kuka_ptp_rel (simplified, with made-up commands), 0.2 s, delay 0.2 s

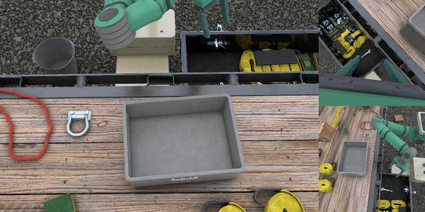R joints 7 104 -71 142 -85 90 97, 278 343 605, 20 25 -95, 66 -75 -5, 94. Camera 1189 126 1675, -47 -1 -88, 1 100 -1

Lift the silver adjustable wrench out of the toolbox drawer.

PTP_REL {A1 -1.85, A2 -1.63, A3 -3.21, A4 0.65, A5 -4.25, A6 -1.56, A7 -5.34}
GRIP(84.0)
